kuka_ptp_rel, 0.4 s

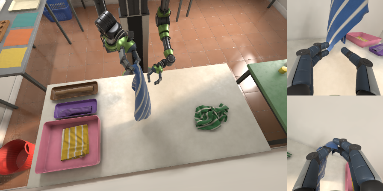R joints -9 22 132 33 -93 64, 643 -75 585, 97 10 -22, 18 -90 40, 0, tips 0 -5 145, 12 3 148, -12 2 147. L joints 2 -18 91 93 -70 -14, 482 61 190, 88 -47 -7, -47 -88 0, 30, tips 0 24 146, 12 -23 146, -12 -23 146. Torso joints 766. Base. Camera 1011 -73 1057, -44 5 -90, 15 99 -1

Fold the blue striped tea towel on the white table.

L: GRIP(30.6)
